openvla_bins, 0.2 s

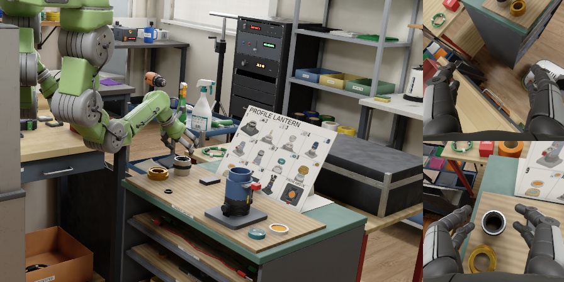R -104 20 2120, 32 59 74, 81 23 -54, 75, tips 18 -46 147, 18 46 147, -18 45 147, -18 -45 147. L -528 -112 2164, 57 77 30, -17 47 -87, 126, tips 18 74 147, 18 -74 147, -18 -74 147, -18 74 147. Base. Camera 744, 8 -96 -28

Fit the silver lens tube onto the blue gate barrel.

129 143 136 128 128 128 153 128 128 128 128 128 128 128 128 128 128 128 128 128 128 128 128 128 128 255 128 128 128 128 128 128 128 128 128 128 128 128 128 128 128
